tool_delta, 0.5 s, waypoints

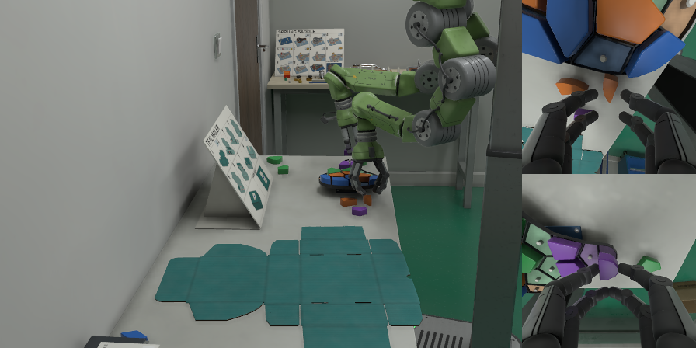R 302 678 2146, 23 97 -3, 11 0 99, 22, tips 18 -19 146, 18 19 146, -18 6 142, -18 -6 142. L 308 720 1848, 3 97 -22, 99 0 16, 31, tips 19 24 147, 18 -23 147, -18 -23 147, -18 24 147. Base. Camera 769, -1 34 94, 100 3 0

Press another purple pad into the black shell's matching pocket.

R504499522500500502487t500499500i500501500m500501500r500499500 L505500523500500500478t500487500i500512500m500512500r500488500 B500500500
